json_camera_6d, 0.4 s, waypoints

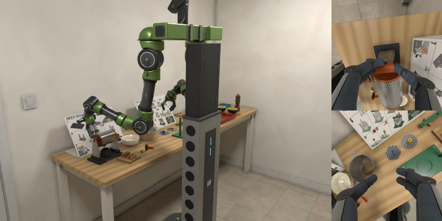R 13 -13 2152, -24 80 55, 92 1 38, 41, tips 0 -30 145, 12 29 147, -12 29 147. L -475 161 1727, 7 96 28, -64 -17 75, 29, tips 0 24 144, 12 -14 144, -12 -31 147. Base. Camera 1560, 0 -97 -24
{"right": {"position": [0.013, -0.013, 2.152], "rotation": [-0.299, -0.602, 0.741, 0.924, 0.010, 0.382], "gripper": 0.041, "thumb": [0.000, -0.030, 0.145], "index": [0.012, 0.029, 0.147], "middle": [-0.012, 0.029, 0.147]}, "left": {"position": [-0.475, 0.161, 1.727], "rotation": [-0.767, 0.234, -0.597, -0.637, -0.171, 0.752], "gripper": 0.029, "thumb": [0.000, 0.024, 0.144], "index": [0.012, -0.014, 0.144], "middle": [-0.012, -0.031, 0.147]}, "base": [0.000, 0.000, 0.000]}

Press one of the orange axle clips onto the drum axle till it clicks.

{"right": {"position": [0.013, -0.012, 2.153], "rotation": [-0.301, -0.599, 0.742, 0.923, 0.013, 0.384], "gripper": 0.042, "thumb": [0.000, -0.030, 0.146], "index": [0.012, 0.029, 0.147], "middle": [-0.012, 0.029, 0.147]}, "left": {"position": [-0.472, 0.166, 1.733], "rotation": [-0.767, 0.234, -0.597, -0.637, -0.171, 0.752], "gripper": 0.015, "thumb": [0.000, 0.012, 0.140], "index": [0.012, -0.014, 0.144], "middle": [-0.012, -0.010, 0.141]}, "base": [0.000, 0.000, 0.000]}
